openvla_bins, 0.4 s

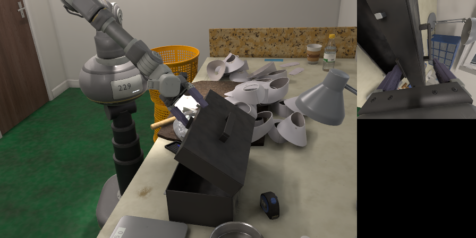R 52 -18 1157, 65 74 -15, 59 -62 -52, 83. Camera 798, -8 -89 -46

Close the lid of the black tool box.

114 168 154 127 129 127 255
